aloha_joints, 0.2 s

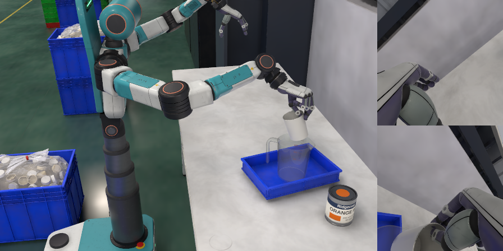R joints 92 53 -77 77 42 -71 47, 703 -429 271, 16 -26 -95, 90 -37 25, 0, tips 16 40 122, 24 52 120, 7 52 122, -8 29 64, -17 31 56. L joints 100 45 -62 98 69 -98 46, 578 198 394, 0 0 -100, -100 0 0, 93, tips 15 10 122, 21 -103 119, 4 -105 123, -13 -106 119, -28 -102 98. Torso joints 379. Camera 237 -1602 895, 6 88 -47, 100 -8 -4
[1.745, 0.787, -1.076, 1.709, 1.211, -1.705, 0.803, 1.00, 0.015, 0.010, 0.122, 0.021, -0.103, 0.119, 0.004, -0.105, 0.123, -0.013, -0.106, 0.119, -0.028, -0.102, 0.098, 1.608, 0.920, -1.348, 1.339, 0.740, -1.242, 0.819, 0.00, 0.016, 0.040, 0.122, 0.024, 0.052, 0.120, 0.007, 0.052, 0.122, -0.008, 0.029, 0.064, -0.017, 0.031, 0.056, 0.379]

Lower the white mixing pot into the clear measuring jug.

[1.747, 0.786, -1.075, 1.708, 1.212, -1.707, 0.803, 1.00, 0.015, 0.010, 0.122, 0.021, -0.103, 0.119, 0.004, -0.105, 0.123, -0.013, -0.106, 0.119, -0.028, -0.102, 0.098, 1.635, 0.911, -1.387, 1.344, 0.764, -1.245, 0.840, 0.00, 0.017, 0.061, 0.112, 0.021, 0.045, 0.117, 0.005, 0.042, 0.117, -0.008, 0.029, 0.063, -0.016, 0.031, 0.058, 0.378]
